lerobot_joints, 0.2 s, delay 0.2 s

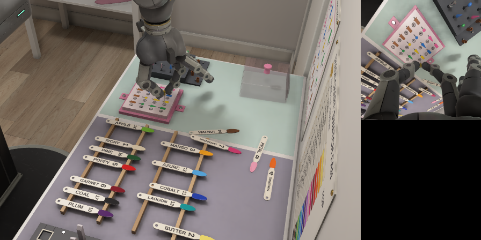R joints -8 31 -3 116 0 34 -55, 555 58 71, 6 5 -100, 72 69 8, 4, tips 0 -15 176, 30 116 165, 0 12 178, -30 116 165. Torso joints 759. Base. Camera 799 -741 739, -18 71 -68, 96 26 3
{"j1.pos": -7.8, "j2.pos": 31.1, "j3.pos": -3.0, "j4.pos": 115.9, "j5.pos": -0.3, "j6.pos": 34.4, "j7.pos": -54.8, "grip.pos": 2, "thumb_x.pos": 0.0, "thumb_y.pos": -14.7, "thumb_z.pos": 175.9, "index_x.pos": 30.3, "index_y.pos": 115.5, "index_z.pos": 164.6, "middle_x.pos": 0.0, "middle_y.pos": 12.1, "middle_z.pos": 177.8, "ring_x.pos": -30.3, "ring_y.pos": 115.5, "ring_z.pos": 164.6, "t1.pos": 758.6, "forward.pos": 0.0, "left.pos": 0.0, "turn_left.pos": 0.0}

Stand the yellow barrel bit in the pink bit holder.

{"j1.pos": -7.5, "j2.pos": 31.7, "j3.pos": -2.8, "j4.pos": 116.0, "j5.pos": 0.0, "j6.pos": 33.5, "j7.pos": -54.8, "grip.pos": 0, "thumb_x.pos": 0.0, "thumb_y.pos": -13.1, "thumb_z.pos": 175.2, "index_x.pos": 30.3, "index_y.pos": 116.0, "index_z.pos": 164.0, "middle_x.pos": 0.0, "middle_y.pos": 9.6, "middle_z.pos": 176.4, "ring_x.pos": -30.3, "ring_y.pos": 116.0, "ring_z.pos": 164.0, "t1.pos": 758.6, "forward.pos": 0.0, "left.pos": 0.0, "turn_left.pos": 0.0}
